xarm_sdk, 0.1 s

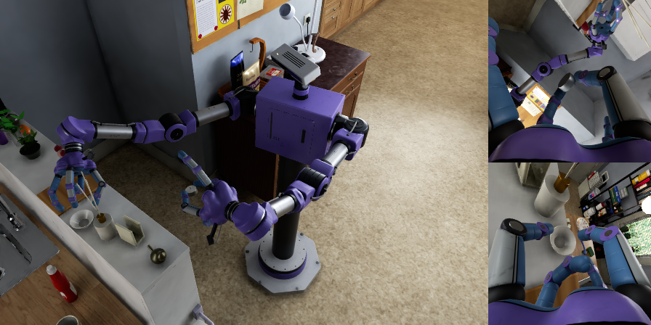R 865 -469 69, 65 54 -53, 64 -77 0, 90, tips 0 -54 179, 35 0 179, 0 55 179, 26 0 113. L 701 -97 176, -23 -94 -26, 97 -24 1, 32, tips 0 26 178, 140 0 161, -1 -26 179, -140 0 161. Camera 1283 409 1055, -62 -34 -71, -47 88 -1
right.set_servo_cartesian([864.7, -469.4, 68.7, 179.5, -58.0, 40.2])
right.set_gripper_position(390)
right.move_thumb(0.0, -54.4, 178.8)
right.move_index(35.4, 0.0, 179.2)
right.move_middle(-0.1, 54.9, 178.8)
right.move_ring(25.7, 0.0, 113.2)
left.set_servo_cartesian([701.5, -97.1, 175.8, 178.7, 75.1, 74.8])
left.set_gripper_position(139)
left.move_thumb(0.0, 25.8, 178.2)
left.move_index(139.8, 0.0, 160.6)
left.move_middle(-1.0, -25.7, 179.4)
left.move_ring(-139.8, 0.0, 160.6)

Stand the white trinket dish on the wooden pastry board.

right.set_servo_cartesian([874.4, -460.2, 52.4, 179.6, -57.7, 37.7])
right.set_gripper_position(387)
right.move_thumb(0.0, -54.0, 178.0)
right.move_index(35.1, 0.0, 179.1)
right.move_ring(25.7, 0.0, 113.1)
left.set_servo_cartesian([701.6, -96.9, 176.0, 178.6, 75.2, 74.8])
left.set_gripper_position(75)
left.move_thumb(0.0, 19.0, 175.7)
left.move_index(140.1, 0.0, 160.4)
left.move_middle(-1.0, -15.2, 174.9)
left.move_ring(-140.1, 0.0, 160.4)
